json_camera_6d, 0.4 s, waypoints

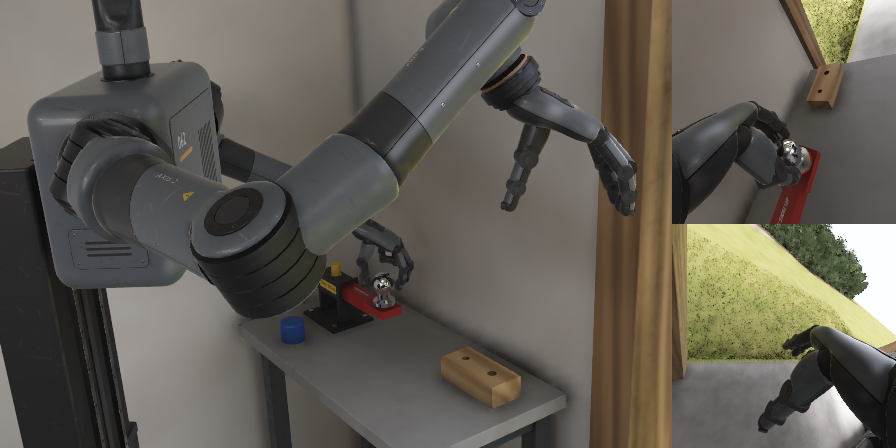R 254 -28 938, 7 94 33, 99 -3 -10, 96, tips 17 -13 122, 29 106 123, 6 107 125, -18 107 121. L 100 118 1749, 5 94 34, -99 0 15, 48, tips 17 -14 124, 26 -78 125, 6 -78 125, -13 -42 63. Base. Camera 1713, -7 -94 -33
{"right": {"position": [0.254, -0.028, 0.938], "rotation": [0.085, -0.336, 0.938, 0.994, -0.035, -0.103], "gripper": 0.096, "thumb": [0.017, -0.013, 0.122], "index": [0.029, 0.106, 0.123], "middle": [0.006, 0.107, 0.125], "ring": [-0.018, 0.107, 0.121]}, "left": {"position": [0.100, 0.118, 1.749], "rotation": [-0.137, 0.348, -0.927, -0.989, 0.002, 0.147], "gripper": 0.048, "thumb": [0.017, -0.014, 0.124], "index": [0.026, -0.078, 0.125], "middle": [0.006, -0.078, 0.125], "ring": [-0.013, -0.042, 0.063]}, "base": [0.000, 0.000, 0.000]}

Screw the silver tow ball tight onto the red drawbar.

{"right": {"position": [0.253, -0.029, 0.937], "rotation": [0.085, -0.337, 0.938, 0.994, -0.036, -0.103], "gripper": 0.096, "thumb": [0.017, -0.013, 0.122], "index": [0.029, 0.106, 0.124], "middle": [0.006, 0.107, 0.125], "ring": [-0.018, 0.107, 0.121]}, "left": {"position": [0.100, 0.118, 1.749], "rotation": [0.500, 0.274, -0.822, -0.864, 0.220, -0.452], "gripper": 0.047, "thumb": [0.017, -0.016, 0.124], "index": [0.026, -0.078, 0.125], "middle": [0.006, -0.078, 0.124], "ring": [-0.013, -0.041, 0.065]}, "base": [0.000, 0.000, 0.000]}
